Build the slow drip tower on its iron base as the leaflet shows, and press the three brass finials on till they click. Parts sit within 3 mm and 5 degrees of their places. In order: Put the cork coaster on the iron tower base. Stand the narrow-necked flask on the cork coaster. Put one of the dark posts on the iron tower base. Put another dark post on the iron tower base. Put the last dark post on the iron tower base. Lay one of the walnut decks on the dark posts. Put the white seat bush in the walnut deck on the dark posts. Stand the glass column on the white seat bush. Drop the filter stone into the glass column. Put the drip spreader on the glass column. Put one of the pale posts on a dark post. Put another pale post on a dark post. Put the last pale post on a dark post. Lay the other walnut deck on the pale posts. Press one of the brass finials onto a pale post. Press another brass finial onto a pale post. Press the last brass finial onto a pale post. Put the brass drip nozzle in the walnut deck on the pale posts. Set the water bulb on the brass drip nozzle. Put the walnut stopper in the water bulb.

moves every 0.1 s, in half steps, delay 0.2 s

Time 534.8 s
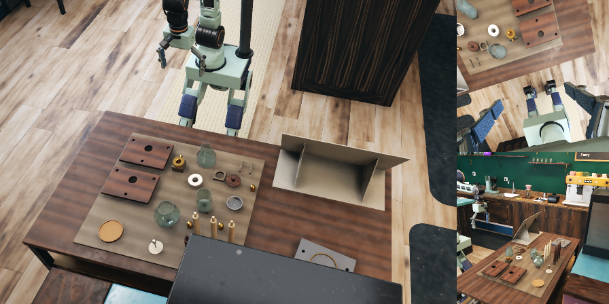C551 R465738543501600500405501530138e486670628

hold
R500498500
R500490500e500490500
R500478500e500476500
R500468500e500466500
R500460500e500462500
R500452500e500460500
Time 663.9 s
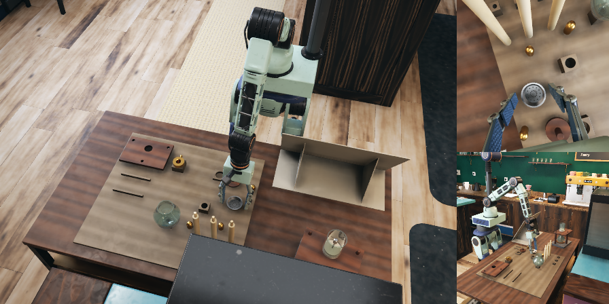C551 R513803441494598480405501531079e530655490

R500500500500500500460
R500500500500500500460
R500500500500500500490
R500500500500500500490
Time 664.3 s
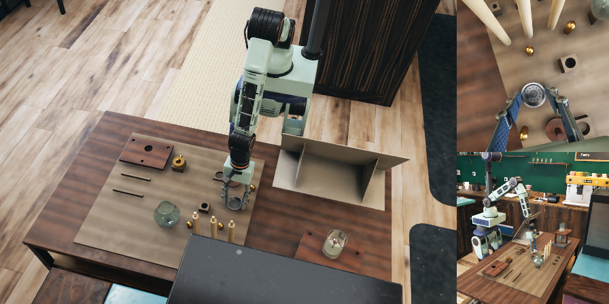C551 R513803441494598480405501531057e530655490

R500500500500500500490
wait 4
R501488498
R503474495
R512456489
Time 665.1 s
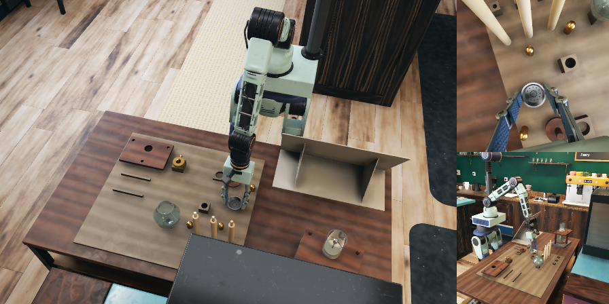C551 R513803441494598480405501531057e530654491

R527444480
R543436464500498500500
R556434452500496500500
R562436446500496500500e564480511
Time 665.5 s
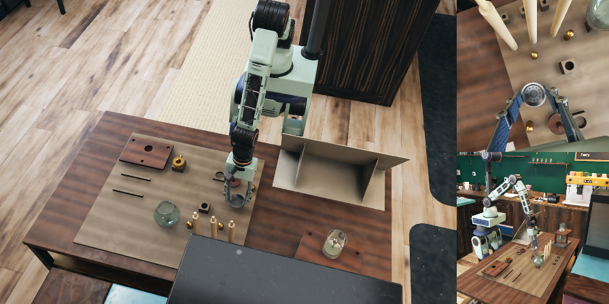C551 R518792437494598480405501531057e538648495

R562436446500496500500
R562436446500496500500
R562436446500496500500
R565436446500496500500
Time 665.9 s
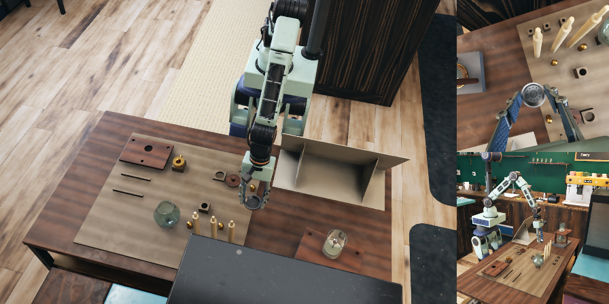C551 R531777426495598480404501528057e550644497

R566438444500496500500
R566442444499496502500
R568444442499496502500
R568446442500496500500
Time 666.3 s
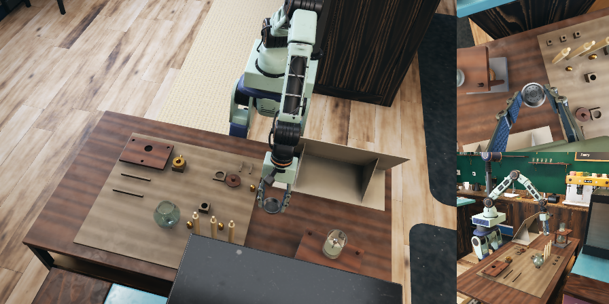C551 R546763414496598480403501525057e559643498

R570448439498496499500
R570452439498496499500
R571452440498496499500
R573452439498496499500
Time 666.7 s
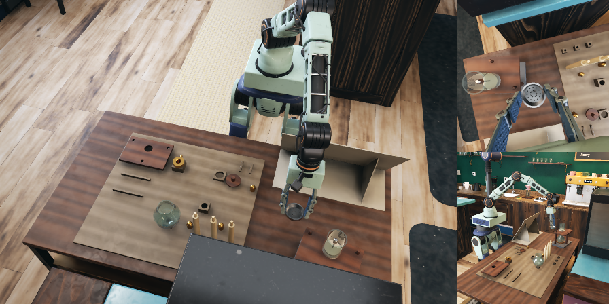C551 R561752401496598480402500522057e565648494

R571458440499496502500
R565468446499496502500
R557482454498496499500
R541504466
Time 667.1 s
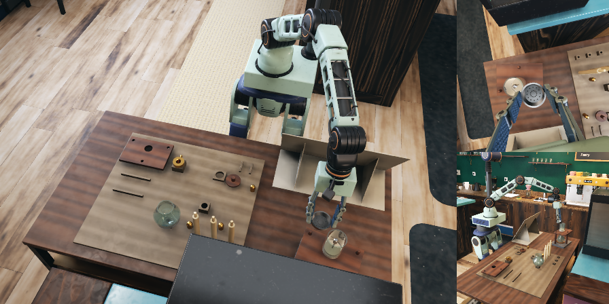C551 R577741388496598481402500519057e570660486

R527522475498498499500
R515530486
R506526495
R500514500
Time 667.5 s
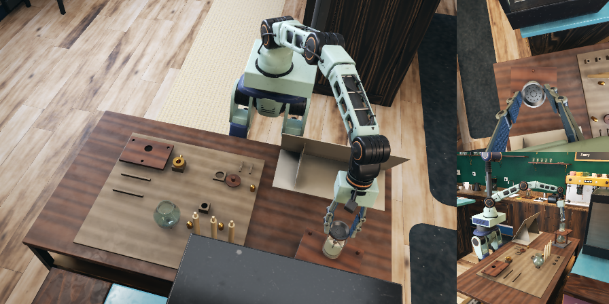C551 R585743381497598480402500518057e572670481

R500506500
hold
hold
hold
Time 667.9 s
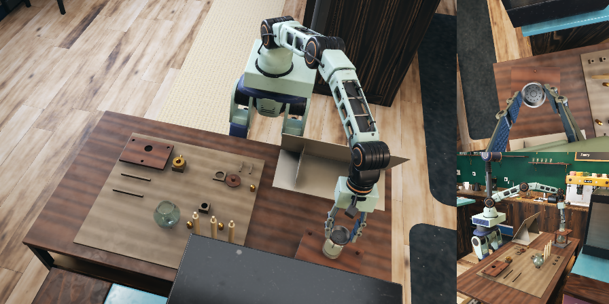C551 R585746381497598480402501517057e573670481

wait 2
R499502502
R496504502501500498500
R496508502
R498510503
R500510500
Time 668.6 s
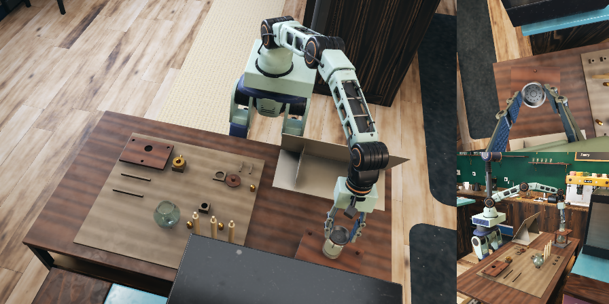C551 R584747381498598480402501517057e572670481

R501508498
R500510500
R499510502
R500508500
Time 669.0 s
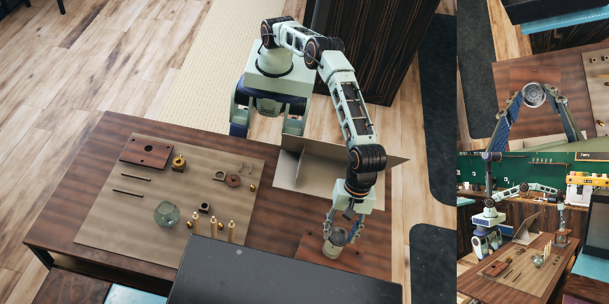C551 R584749381498598480402501518057e572670481

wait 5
R500502500
hold
hold
R500502500500500500516
hold
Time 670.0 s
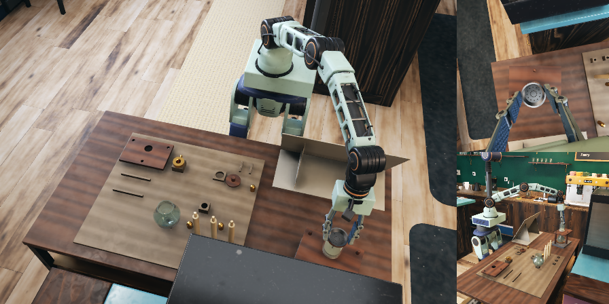C551 R584750381498598480402501518057e572671481

hold
hold
hold
R500500500
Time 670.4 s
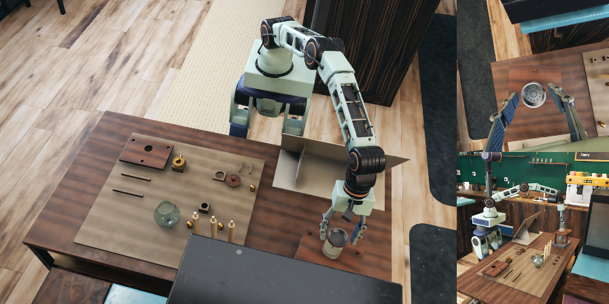C551 R584751381498598480402501517073e572671481

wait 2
R500488500
R496476502
R484462506500504500500
R467458509500508500467
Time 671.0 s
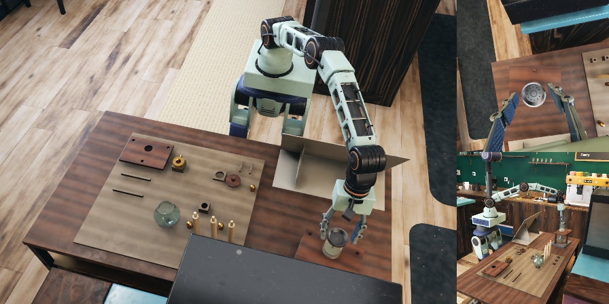C551 R584749381498598480402501517073e572670481

R441470517497516500500
R417484524496526502500
R405492531495528504500
R400498530495528504500
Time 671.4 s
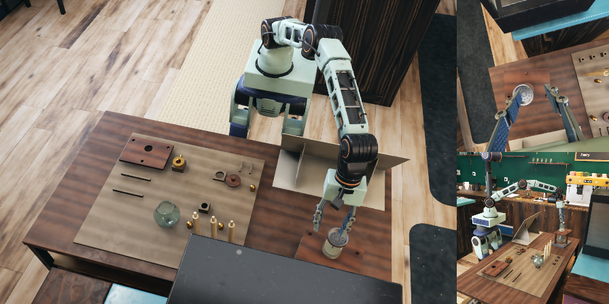C551 R572742385494598479404501530046e569660486

R400504530498530503500
R400508530498530503500
R402514531498530503500e490480515
R402518531495530504500
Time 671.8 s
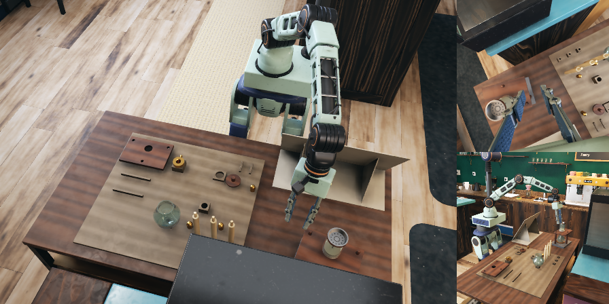C551 R550743392487597478413500550040e564651491

R403524530495530504500
R403528530497530505500
R409532529498530503500
R409534529498530503500
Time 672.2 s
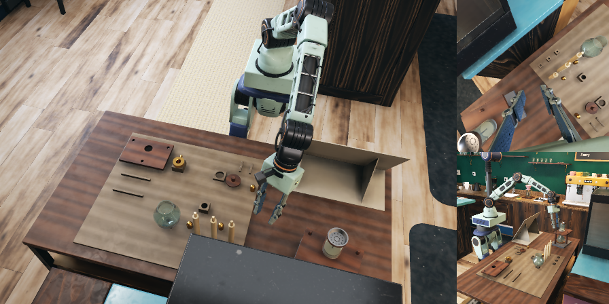C551 R529748398480596478427500569040e561649493

R422536524496524502500
R440538519498518503500
R464536513498512503500
R488528504499504502500
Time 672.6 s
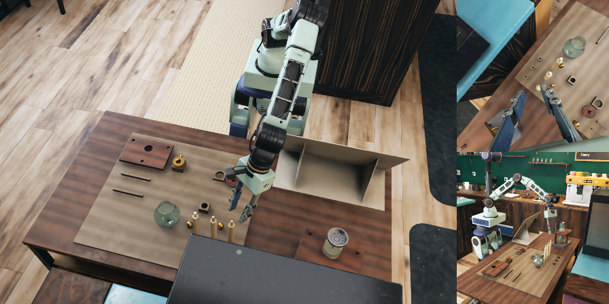C551 R511756404475595481442501581040e557651491

R497514500
R500504500
hold
hold
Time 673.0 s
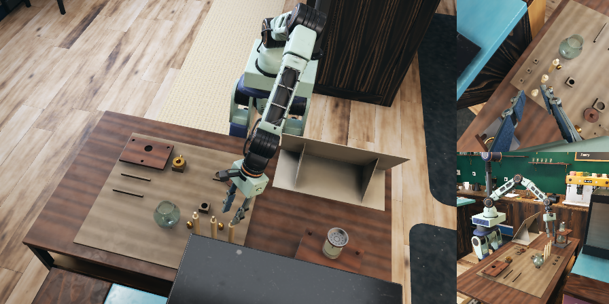C551 R510760404474595481443501582040e557652489

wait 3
R501512498
R501528498
R501554498
R501570498
R500568500
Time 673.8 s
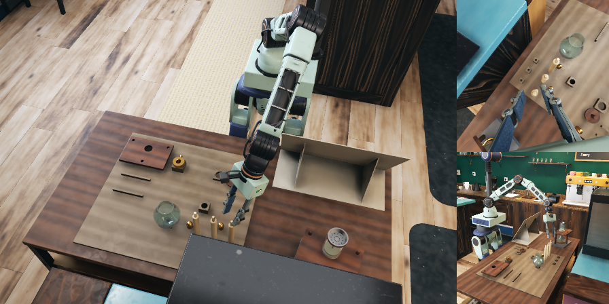C551 R510764404473595481443500582040e557656487

R500556500497500500500
R500538500
R502526501
R500512500
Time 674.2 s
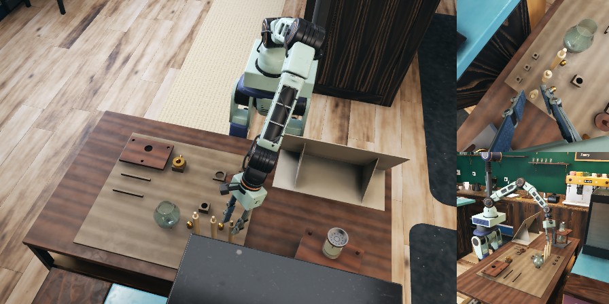C551 R510778404473594481444501583040e557662483

R500504500
hold
R500500500500500500460
hold
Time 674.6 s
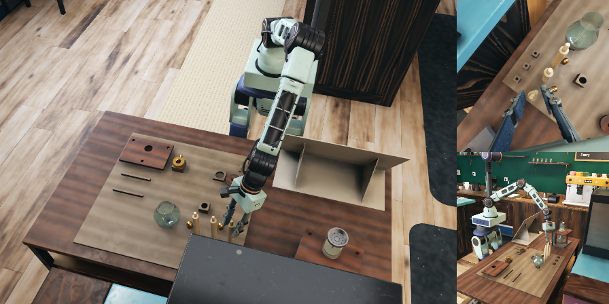C551 R510780404473594480443501582040e557663483

hold
hold
hold
hold
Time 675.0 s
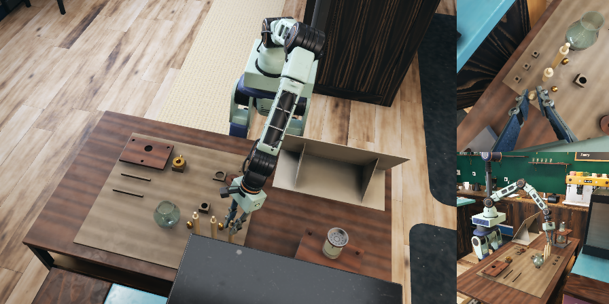C551 R510780404473594480443501582019e557663483

hold
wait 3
R500498500
hold
hold
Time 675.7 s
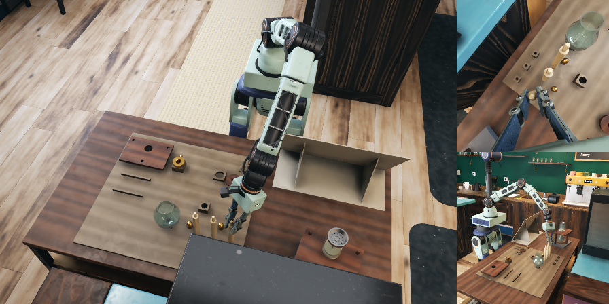C551 R510780404473594480443501582018e557662483

hold
R500486500
R503470500
R511444498500496500500
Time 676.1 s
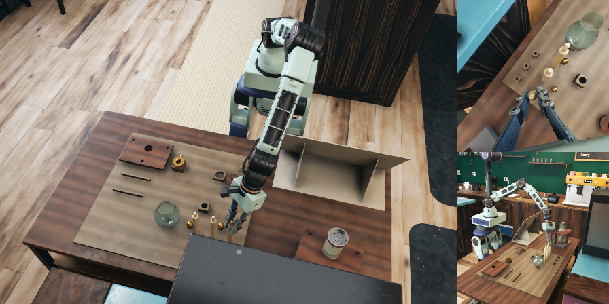C551 R510779404473594480443501582018e557662483

R523424494500492500500
R544416489503484500500
R561418482503476500500
R571420479500472500500
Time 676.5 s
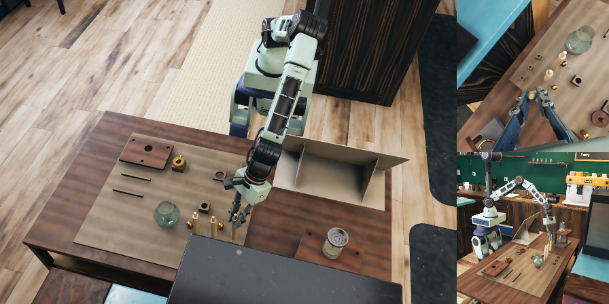C551 R515764403475594478438501578018e559654489

R573422480500472500500
R573422480500472500500
R573420480500472500500
R575424480500472500500
